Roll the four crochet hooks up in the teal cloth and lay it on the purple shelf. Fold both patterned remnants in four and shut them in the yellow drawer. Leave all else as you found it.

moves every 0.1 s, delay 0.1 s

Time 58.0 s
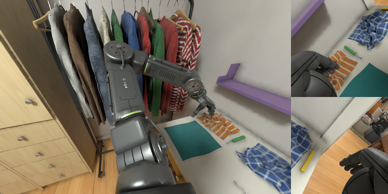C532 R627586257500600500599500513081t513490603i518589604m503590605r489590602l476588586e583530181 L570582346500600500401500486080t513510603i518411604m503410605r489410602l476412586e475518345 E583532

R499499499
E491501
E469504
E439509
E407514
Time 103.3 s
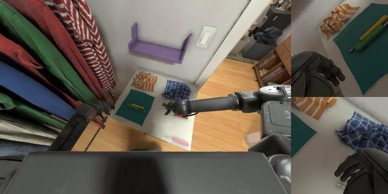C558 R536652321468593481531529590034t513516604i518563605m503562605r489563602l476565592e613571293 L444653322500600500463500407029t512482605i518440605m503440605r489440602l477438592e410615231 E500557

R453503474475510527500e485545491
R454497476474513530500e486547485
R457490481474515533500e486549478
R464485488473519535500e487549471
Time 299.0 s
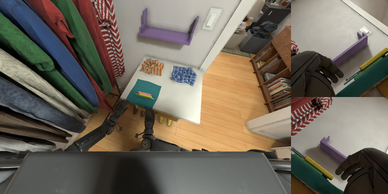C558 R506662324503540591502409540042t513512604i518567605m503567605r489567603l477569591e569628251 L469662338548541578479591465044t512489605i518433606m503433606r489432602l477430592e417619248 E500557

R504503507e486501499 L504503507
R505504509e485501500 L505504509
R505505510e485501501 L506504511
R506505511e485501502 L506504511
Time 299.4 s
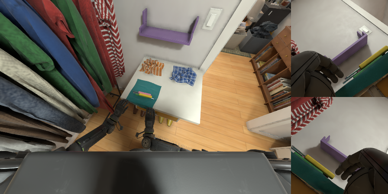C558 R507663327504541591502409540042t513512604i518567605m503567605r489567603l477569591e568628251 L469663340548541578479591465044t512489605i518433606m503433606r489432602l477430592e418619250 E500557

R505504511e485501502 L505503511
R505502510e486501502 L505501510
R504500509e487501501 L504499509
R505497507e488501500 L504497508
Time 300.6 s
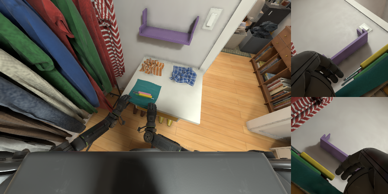C558 R510660334504542591502409542042t513512604i518567605m503567605r489567603l477569591e568628249 L472660348547542577478591464044t512489605i518433606m503433606r489432602l477430592e420620255 E500557

R501492500496500501500 L502491500496500502500
R501492501495500501500e496500502 L502491500496500503500
R501494501496500500500 L502493500496500503500
R501496500497500500500 L502495499
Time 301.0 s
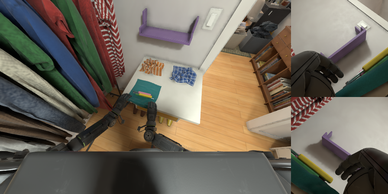C558 R510657334503547588503412547042t513512605i518567605m503567605r489567603l477569591e570628247 L472657349546547575475588460044t512489605i518433606m503433606r489432602l477430592e417618253 E500557

R502498500498500500500
R502499499
hold
hold
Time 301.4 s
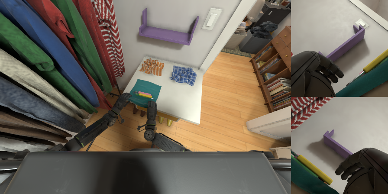C558 R510656335503550587503413550042t513512605i518567605m503567605r489567603l477569591e572628247 L473656348546550574474587458044t512489605i518433606m503433606r489432602l477430592e416618252 E500557

Rt500503500i500497500m500497500r500497500l500496500 L501500499499500501500t500497500i500503500m500504500r500503500l500502500
R501501499499500500500t500506500i500495500m500495500r500495500l500494500 Lt500495500i500506500m500506500r500505500l500504500
R501500498498500500500i500495500m500495500r500495500l500494500 L501499499498500501500t500495500m500506500l500504500
R501500498497500500500t500505500i500495500m500495500r500494500l500494500 L501499499498500502500t500495500i500507500m500506500r500505500l500504500
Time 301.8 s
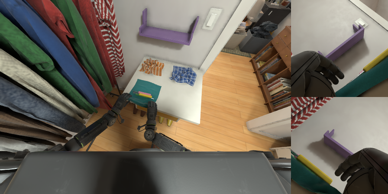C558 R510656335503550586503414550035t513515605i518563605m503563605r489564603l477565591e572628247 L472656348545551573473586457036t512486605i518437606m503437606r489436602l477433592e416618252 E500557

R501500498497500500500t500504500i500495500m500495500r500494500l500494500 L501499498497500502500t500495500i500507500m500506500r500505500l500504500
R502501498496500500500t500504500i500495500m500495500r500494500l500494500 L501500498497500502500t500495500i500507500m500506500l500504500
R502501498496500501500t500504500i500495500m500495500r500494500l500495500 L501500498497500502500t500495499i500507499m500506499r500504500l500505500
R502501499496500501500t500505500i500495500m500495500r500494499l500495500 L501500499497500502500t500494499i500507499m500506499r500504500l500505500
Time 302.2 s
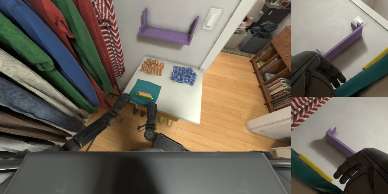C558 R510656334503554584502416554025t513520605i518557605m503557605r489557603l477558592e572628246 L472656348544554571471584454023t512481605i517445606m503444606r489441602l476438592e415617251 E500557

R502501499497500501500t500505500i500495500m500495500r500494499l500495500 L501501499497500502500t500495500i500506500m500506500r500504500l500505500
R502501499497500500500t500505500i500495500m500495500r500494500l500495500 L501501499497499502500i500504500m500505500r500504500l500505500
R502502499496500500500t500505500i500495500m500495500r500495500l500495500 L501501499497499502500t500497500i500505500m500505500r500504500l500506500
R501503499496500500500t500505500i500494500m500495500r500495500l500495500 L502502499497500502500t500495500i500506500m500506500r500504500l501506500
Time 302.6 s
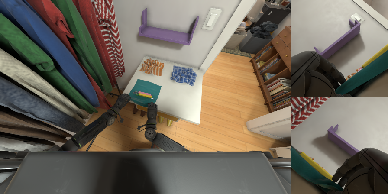C558 R510656334503558582503418558013t513526605i518551606m503551605r489549602l476552592e573628245 L472656348543558570470582451011t513475605i517451605m503451605r489446602l476444592e415617250 E500557

R501503499496500500500t500505500i500494500m500495500r500495500l501495500 L502502499497500502500t500495500m500505500r500504500l501506500
R502503499497500500500t500505500i500494500m500495500r500495500l501495500 L501502499497500502500t500495500i500506499m500506500r500504500l500506500
R502503500497500500500t500505500i500494499m500495500r500495500l500495500 L501502499497500502500t500495500i500506499m500506500r500504500l500506500
Rt500506500i500494499m500495500r500494500l500495500 Lt500495500m500505500r500504500l500506500
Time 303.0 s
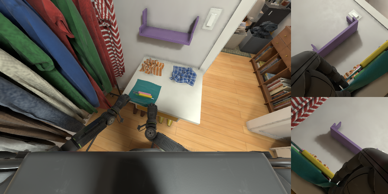C558 R510657334503562579503421562000t513532605i518544606m503544605r489543602l477545592e573628244 L472657348541562567468579447000t513470605i518458605m503459606r489451602l477453592e414617250 E500557

Rt500506500i500494499m500494500l500495500 L502501499499500501500t500494500i500504499r500505500l500506500
Rt500508499 Lt500496499i500503499r500506500l500506500
R502501499t500508498i499496499m500498499 Lt501491497i499506498m501504498r500508500
Rt500513496i499494498m501497498 Lt501486495i499509496m501505497
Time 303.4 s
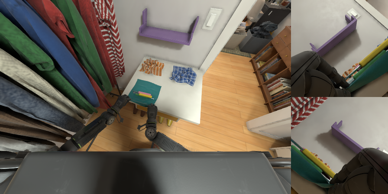C558 R510657334503562578503422562000t513532606i518543606m503541606r489538602l477540592e573628244 L472657348541563566467578447000t513469606i518458605m503460607r489457602l476459592e414617250 E500557

Rt501517495i499491497m501496498 Lt501484494i498510496m501505497
Rt501518494i499490496m501495497 Lm501505497
L501500499
hold
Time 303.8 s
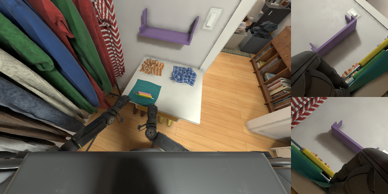C558 R510657334503562578503422562000t513534606i519544606m504541606r489538602l477540592e573628244 L472657348541563566467578446000t512469605i516459605m503461606r489462602l476461592e414617250 E500557

hold
hold
R502499501498500501500 L502498500499500501500
R502497502497500501500 L503495501497500502500
R504494504495500501500 L504492503495500503500
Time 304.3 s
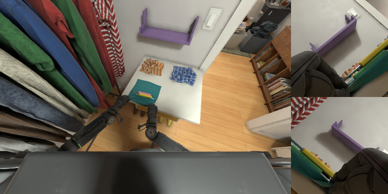C558 R511657334503563577503423563000t513534606i519544606m504542606r489538602l477540592e573628244 L472657348540563566467577446000t512469605i516459605m503461606r489462602l476461592e414617250 E500557

R504492506493500500500 L504490505494500504500
R505490508492500500500 L505489507493500505500
R505490509491500500500 L506489507493500505500
R505490509491500501500 L506489508493500505500
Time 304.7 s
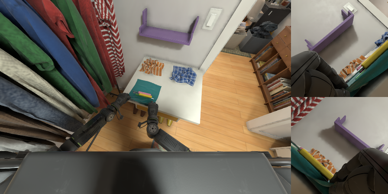C558 R512653337503571571503429570000t513534606i519544606m504542606r489538602l477540592e573628243 L473653351537571560463570439000t512469605i516459605m503461606r489462602l476461592e415618250 E500557

R505490509491500501500 L506489508493500505500
R505491509491500501500 L506489509493500505500
R505491510491500500500 L507490509492500505500e496496509
R506493511491500500500 L507492510492500505500e497496511
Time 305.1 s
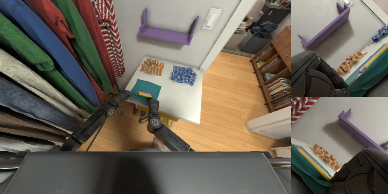C558 R513650340502577564504436577000t513534606i519544606m504541606r489538602l477540592e573628244 L474650354533577554459563434000t512469605i516459605m503461606r489462602l476461592e417619251 E500557

R506495511490500500500 L507494510492500505500
R507496512490500501500 L507495511492500506500
R506497512490500501500 L508496512492500506500
R506497513490500501500t501517494 L507497512491500506500t502485495
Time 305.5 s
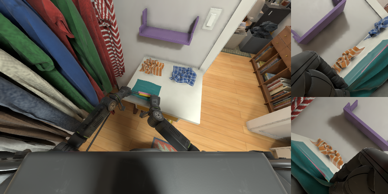C558 R514648344502584554504446584000t513534606i519544606m504541606r489538602l477540592e572628248 L475649357528584546456554428000t512469605i516459605m503461606r489462602l476461592e422620255 E500557

R506497513490500501500 L507497512491500506500
R506499513489500501500 L507498512491500506500
R506500512489500501500 L507500512491500506500
R506501510490500500500 L506500510492500505500
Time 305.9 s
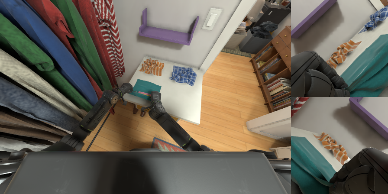C558 R516648349501591541504459591000t513534606i519544606m504541606r489538602l477540592e572627255 L477648362521591535452541422000t512469605i516458605m503461606r489462602l476461592e425619264 E500557

R505501508492499500500 L505500507494500504500
L504500504496500503500
hold
R502501499499500500500 L502501499
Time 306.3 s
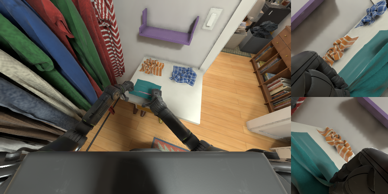C558 R516648351501594535503465594000t513534606i519544606m504541606r489538602l477540592e572626258 L477648364518594530451534420000t512469605i516458605m503461606r489462602l476461592e427619267 E500557

hold
hold
hold
R502502501 L502501500
R503502502 L503502501
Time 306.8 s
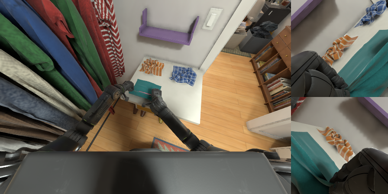C558 R516648351501594534504466594000t513534606i519544606m504541606r489538602l477540592e572626259 L477648364518594529451534420000t512469605i516458605m503461606r489462602l476461592e427618268 E500557

R504503504 L503503503
R504503505499500500500 L504503504499501501500
R504504506 L504503504
R504504507 L504504504
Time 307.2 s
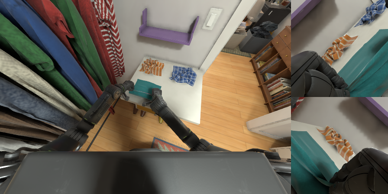C558 R517649353501594534503466594000t513534606i519544606m504542606r489538602l477540592e572626260 L478649366517594528451533420000t512469605i516458605m503461606r489462602l476461592e428618270 E500557

R504505507499500501500 L503505504499500501500
R504505506 L503505504
R504505505498500500500 L503505504
R504506505 L504505504499500500500
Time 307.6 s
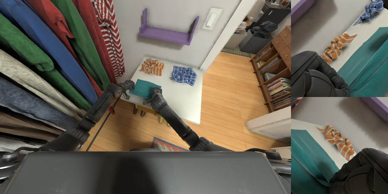C558 R518650355500594533504467594000t513534606i519544606m504542606r489538602l477540592e572626262 L479650368517595528450532419000t512469605i516458605m503461606r489462602l476461592e429618271 E500557

R504505504 L503504503
R503504503 L503503502499500501500
R503503501
hold
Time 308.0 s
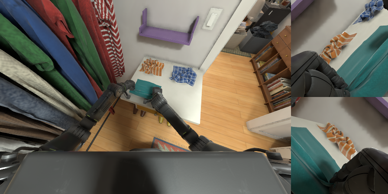C558 R518651357501595532504468595000t513534606i519544606m504542606r489538602l477540592e571625263 L479651369516595527450531419000t512469605i516458605m503461606r489462602l476461592e430617273 E500557

hold
hold
R502502500 L502502500
R503502502 L502502501
R504502504 L503502503
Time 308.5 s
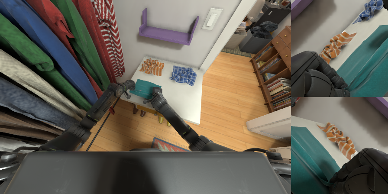C558 R519651357501595532504468595000t513534606i519544606m504542606r489538602l477540592e571625264 L479652370516595527450531419000t512469605i516458605m503461606r489462602l476461592e430617274 E500557

R504503505 L503502504
R504503505 L503502505
R504504505 L503502505
R504505504 L503503504
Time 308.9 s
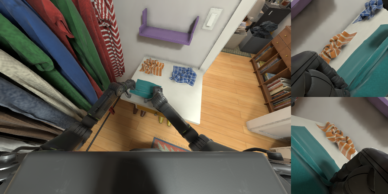C558 R519652359501595532504468595000t513534606i519544606m504542606r489538602l477540592e571625265 L480652371516595526450531419000t512469605i516458605m503461606r489462602l476461592e431617275 E500557

R504506503 L502504504
R504507503 L502506503
R504507503 L502506503
R504506502 L502506502
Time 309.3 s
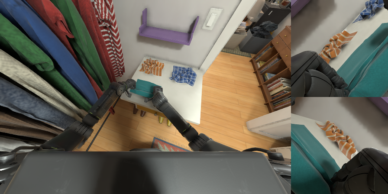C558 R520653361501595532504468595000t513534606i519544606m504541606r489538602l477540592e571624266 L480653373516595527450531419000t512469605i516458605m503460606r489462602l476461592e432617276 E500557

R504506501 L502505502
hold
hold
R502502499
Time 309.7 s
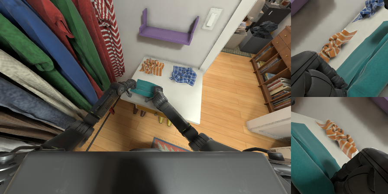C558 R520655361501595532504468595000t513534606i519545606m504541606r489538602l477540592e571624266 L481654374516595526450531419000t512469605i516458605m503460606r489462602l476461592e433616277 E500557

hold
hold
R502502500t500515495i498490497m500496498r500501500l500501500 L501502499t501487496i501508497m500504498r500499500l500498500
R503502500t500505497i498497498m500502499r500507500l499505501 L501502500t501494498i501501499m500497499r500493501l499494500
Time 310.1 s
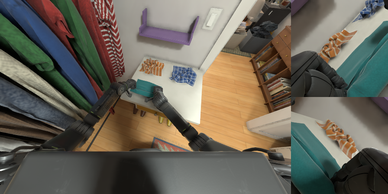C558 R520655362501595532504468595000t513534606i519545606m504542606r489538602l477540592e571624266 L481655374516595526450531419000t512469605i517458605m503460606r489462602l477460592e433616277 E500557

R503503501t499495498i499507500m500509499r499514501l499511501 L502503502t500502499i501491501m500490499r499487500l499486501
R503504502t499492499i499510500m500511500r500513500l500511500 L502503503t500505499i500489500m501489499r500490500l500488500
R503504503t500491499i500512500m500509500r501508500 L503503503t500506500i500488500m501489500r501492500
R503503504t500494500i500508499l501505499 L504503503i500490499m500494500r501495500l501496499
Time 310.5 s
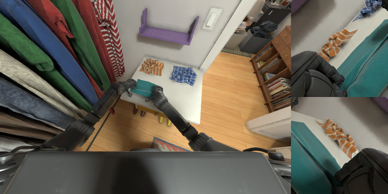C558 R521655362501595532504468595008t512529604i518550607m504550605r489551603l476550592e571624266 L480655375516595527450531419007t513471604i518452606m503451605r489451602l476448592e433616278 E500557

R503503505t500498500i500501499m500501500l500504500 L504503504t500502500i500497499m500498500
R504503506r500501500l500503500 L505502506
R504503507 L506502507i500502500
R505502508 L506501508
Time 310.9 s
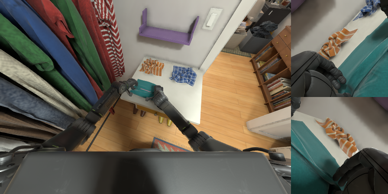C558 R522656365501595532504468595015t512526604i518553606m504553605r490553602l477555592e571624268 L481656377516595526450531419015t513474604i518446605m504447605r490447602l477445592e435615280 E500557

R505498509499500501500 L506498509499500501500
R505494509 L506493510498500501500
R505490510 L507489511497500502500
R505486510499500500500 L508486511496500502500
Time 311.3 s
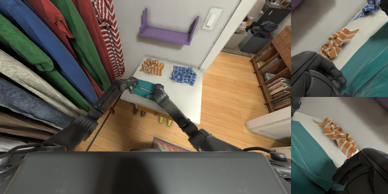C558 R523655368500595531504469595014t512526604i518553606m504553605r490553602l477555592e571623270 L483655381515596525450529419014t513474604i518447605m504447605r490447602l477445592e437614283 E500557

R506485510 L508485511496500503500
R506484510499500500500e480498511 L508484511495500503500
R505484509499500500500e470501505 L508484511494500504500
R504485508498500500500e463503502 L508484511493500505500
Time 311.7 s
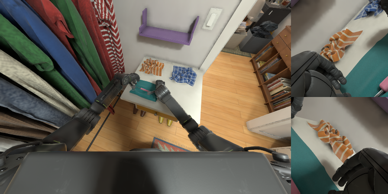C558 R524650372500595530504470595014t512526604i518553606m504553605r490553602l477555592e571621273 L485650385512597520449523417014t513474604i517447605m504447605r490447602l477445592e440610289 E500557

R504487507e465502503 L507486509494500504500
R504491505e470500504 L506489507495500503500
L505494504497500502500
R502498500 L503498501
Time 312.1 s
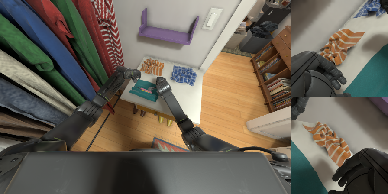C558 R525645374501596528504472596014t512526604i518553606m504553605r490553602l477555592e564622273 L486645388508599513448515416014t513474604i517447605m504447605r490447602l477445592e443605295 E500557

R501500499
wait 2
R502500500
R506498504504501501500
R512494510510502501500
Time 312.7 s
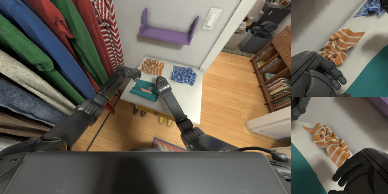C558 R525645374501596528504472596014t512526604i518553606m504553605r490553602l477555592e562622273 L487645389508599512448514416014t513474604i517447605m504447605r490447602l477445592e444604297 E500557

R518488517518502501500e501499503
R523481522525500501500e508499502
R524474524531496502500e514499501
R521470520534490503500e518498499
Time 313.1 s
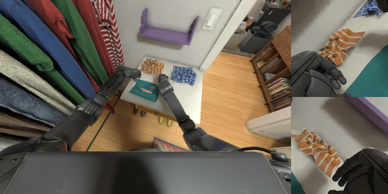C558 R530640380500589545506455589014t512526604i518553606m504553605r490553602l477555592e566622272 L487645389508599512448514416014t513474604i517447605m504447605r490447602l477445592e444604297 E500557

R514469512535482502500e522497498
R511472503532473500500e526495497
R510481492526466497500e529493498
R511496482516461494500e532490499
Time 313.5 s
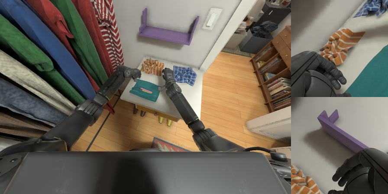C558 R535628387487565575494424565014t512526604i518553606m504553605r490553602l477555592e577621271 L487645388508599512448514416014t513474604i518447605m504447605r490447602l477445592e444604296 E500557

R512514471504459490500e534488500
R517530463492460487500e535485500
R524542458483464484500e534483501
R531546457477470483500e531483501
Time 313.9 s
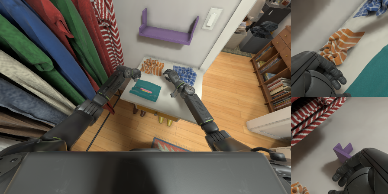C558 R538631377456562565456422544014t512526604i518553606m504553605r490553602l477555592e592617268 L487645388508599512448514416014t513474604i517447605m504447605r490447602l477445592e444604296 E500557

R534543460476477484500e526484502
R532535466478484486500e520487502
R526525476483490489500e513490503
R516515486
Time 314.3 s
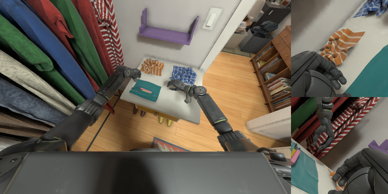C558 R547643365455581537433442546014t512526604i518553606m504553605r490553602l477555592e599613267 L486645389508599512448514416014t513474604i518447605m504447605r490447602l477445592e443604297 E500557

hold
R503504498498499499500
hold
R502502499
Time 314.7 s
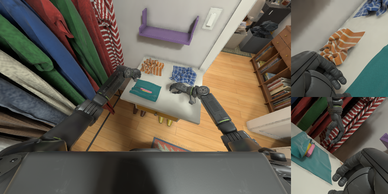C558 R551647361458587528428450548014t512526604i518553606m504553605r490553602l477555592e601612267 L486645389508599512448514416014t513474604i518447605m504447605r490447602l477445592e443604297 E500557

hold
L502500497t500504500i500496500m500496500r500496500l500496500
L505499490499497501500t500509500i500491500m500490500r500491500l500490500
L510499480497494502500t500514500i500486500m500486500r500487500l500487500
L516498468495491503500t500517500i500483500m500483500r500483500l500483500
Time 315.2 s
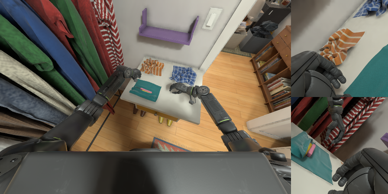C558 R551647361459587528428450548014t512526604i518553606m504553605r490553602l477555592e601611267 L487645388507599512449514415022t513478604i518443606m504443605r490443602l477441592e443604296 E500557

L519498461495489503500t500518500i500482500m500483500r500483500l501486499
L518500464495490502500t500519500i500482500m500482500r500484500l501487496
L515502472496492502500t500518498i500484498m500483500r500483500l501490496
L512505478497494501500t500511498i500490498e491506490
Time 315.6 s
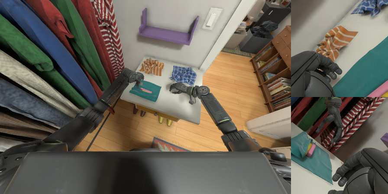C558 R551647361459587528428450548014t512526604i518553606m504553605r490553602l477555592e601611267 L492644376503600507459508409065t513499605i518421606m504422605r490422602l477422591e444610290 E500557

L511505482497495501500m500494500l499494497e487503493
L510506482497495501500t500502500l499494497e488503494
L511506482497496501500
L511506482497496501500
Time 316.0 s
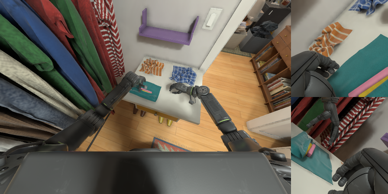C558 R551647361459587527428450548014t512526604i518553606m504553605r490553602l477555592e601611267 L495645369502600504465504406080t513510603i518411604m503411605r490411602l477415588e444612288 E500557

L511506483498496501500
L509505486498496501500e492503493
L507504489498497501500e488501496
hold
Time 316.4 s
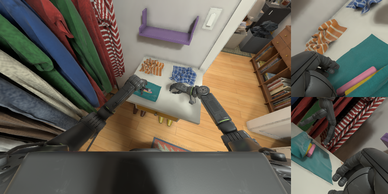C558 R551647361459587528428450548014t512526604i518553606m504553605r490553602l477555592e601611267 L499647364500600501470501405080t513510603i518411604m503410605r490411602l476412585e445614286 E500557

hold
hold
L501502499
L502504499500501500500
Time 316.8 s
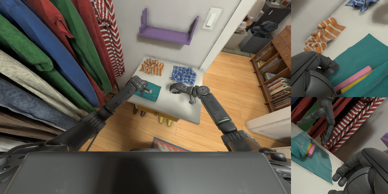C558 R551647361459587528428450548014t512526604i518553606m504553605r490553602l477555592e601611267 L500647362500600500471500404080t513510603i518411604m503410605r490411602l476412585e445614286 E500557

L502507499500502500500
L502511499500504500500
L502514499500505500500
L502515498500505500500
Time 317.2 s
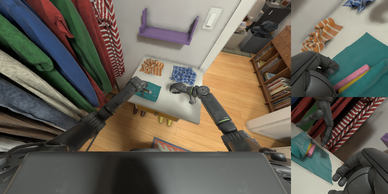C558 R551647361459587528428450548014t512526604i518553606m504553605r490553602l477555592e601611267 L500649362500600500468500405080t513510603i518411604m503410605r490411602l476412585e445614286 E500557

L502515499500505500500
L502514499
L502512499500502500500
L502511499
